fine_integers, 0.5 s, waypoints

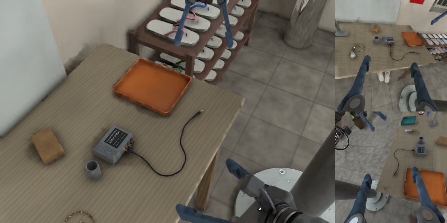R 487 -155 206, 11 75 -66, 98 -21 -7, 124. L 528 250 180, 51 -65 -56, -78 -63 2, 124. Camera 623 516 764, -4 -62 -78, -100 6 0
48683,-15546,20564,-19142,-15013,-8012,12400,52778,25031,17998,22225,-10454,11617,12400

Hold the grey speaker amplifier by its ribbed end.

64888,-3614,12082,-21763,-13279,-9075,12400,60673,10382,7754,20856,-10574,12831,12400
